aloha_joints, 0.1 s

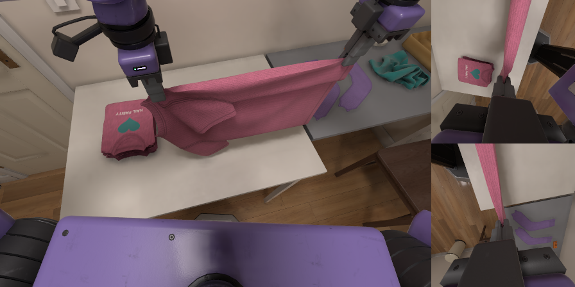R joints 122 58 83 96 -22 -134 -16, 490 -288 1182, 3 1 -100, 96 28 3, 5. L joints 156 39 57 118 -12 -101 18, 370 130 1182, 3 1 -100, -96 -27 -4, 5. Torso joints 774. Base. Head 2 63. Camera 113 2 1470, 45 2 -89, 4 -100 0
[2.727, 0.682, 0.986, 2.059, -0.211, -1.758, 0.316, 0.05, 2.122, 1.007, 1.446, 1.684, -0.381, -2.335, -0.281, 0.05, 0.774, 0.000, 0.000, 0.000, 0.035, 1.100]

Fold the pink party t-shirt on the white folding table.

[2.680, 0.694, 1.005, 2.039, -0.280, -1.766, 0.320, 0.02, 2.078, 0.981, 1.480, 1.649, -0.456, -2.280, -0.328, 0.04, 0.774, 0.000, 0.000, 0.000, 0.035, 1.099]
